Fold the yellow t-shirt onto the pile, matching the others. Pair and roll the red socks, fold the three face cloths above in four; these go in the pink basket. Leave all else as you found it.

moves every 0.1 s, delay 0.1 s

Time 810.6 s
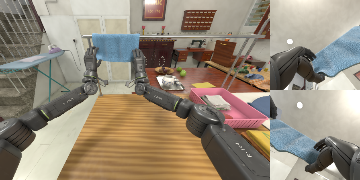C532 R498534398476476594506403477054t513505605i518571605m504572606r489572602l477571593e559567308 L449531394510479597502598521051t513492604i518429605m503428605r489428602l477427592e403570294 E500532

R501503499t500510500i500490500m500488500r500489500 L501503499t500496500i500505500m500505500r500506500l500505500e501499501
R501503499500500501500t500509500i500495500m500494500r500495500l499496499 L501503498t500492500i500504500r500505500l500504500e501499501
R501504499t500503500i500497500m500496500r500496500l499498499 L501503498t500501500m500502500r500502500l500503500e501498501
R501504499t500504500l500498500 L501503498t500497500i500505500m500505500r500504500l500504500
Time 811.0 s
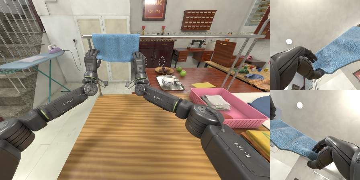C532 R498536399476476594506403477030t513517605i518560605m503560606r489561602l477562592e559567308 L449533394510480598502598520033t513482604i518437605m504436605r489437602l477436592e403570293 E500532

R501504499t501510498i500494499m500496499r500494500l500494500 L501503499t500498500
R501503499t502520495i500490498m500493498r500493500l500493500 L501503499t500491498i500504499m500501499r500505500l500503500
R501503499t501518494i500490497m500493498r500493500l500493500 L501503499t502479495i500510498m500504499r500505500l500504500
R501503499t500508498i500495499r500495500l500495500 L501503498499500500500t500499500i500501500m500501500r500502500l500502500
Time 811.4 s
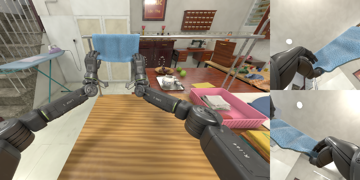C532 R498537399476476594506403477010t514531602i518552604m503555604r489554602l477556592e559568308 L449534394510480598502598520023t513477603i518443605m504440605r489442602l477440592e403570293 E500532

R501504499t499486503i500508502m500505501r500506500l500506500 L501503498t500496499i500504499m500503500r500504500l500504500
R501503499t498482505i500511503 L501503498t499511503i500495501m500499501r500497500l500498500
R501502499t499485503i500509501 Li500496501
Rt500495501i500503500
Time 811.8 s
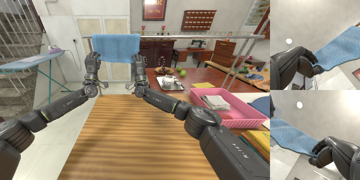C532 R498539399476476594506403477024t513521604i518558606m503557605r489558602l477559592e558569308 L449535394510481598502598519019t513475604i518444605m504442605r489443602l477442592e403570293 E500532

Ri500499500
Rt500502499
Rt500501500
hold
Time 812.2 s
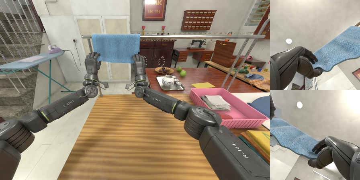C532 R498539399476476594506403477026t513520604i518559606m503558605r489559602l477561592e558569308 L449535394510481598502598519025t513480605i518442605m504441605r489441602l477440592e402571293 E500532

hold
hold
hold
hold
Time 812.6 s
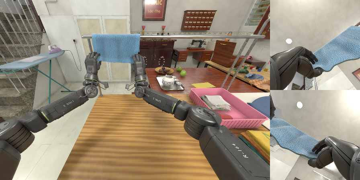C532 R498539399476476594506403477026t513520605i518558606m503558605r489559602l477561592e558569308 L449535394510481598502598519025t513480605i518442605m504441605r489441602l477440592e402571293 E500532

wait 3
R501499498499500500500t500502500i500497500m500499501r500498500l500498500 L501500498t500497500i500502500m500502500r500502500l500501500
Rt500506500i500494500m500496501r500494500l500495500 L501501498499500500500t500493500i500505500m500505500r500506500l500505500
R501499498498500499500i500494500m500495500 L501502498i500506500m500505500
R501499498498500499500t500505500i500494500m500494500r500494500l500495500 Lt500494500i500506500m500505500r500506500l500505500
R501499498498500499500t500505500i500494500m500494500r500494500l500494500 L501502499499500500500t500495500i500506500m500505500r500506500l500505500
